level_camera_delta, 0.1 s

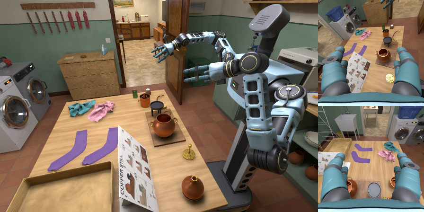R -28 307 1062, -87 42 -24, -27 0 96, 112, tips 19 -66 131, 19 66 131, -19 66 131, -19 -66 131. L 161 265 605, -60 46 65, 80 28 53, 112, tips 19 66 131, 19 -66 131, -19 -66 131, -19 66 131. Base. Camera 867, -1 57 82, 100 2 0

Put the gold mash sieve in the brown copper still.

R500500500500500500500t500500500i500500500m500500500r500500500 L500500500
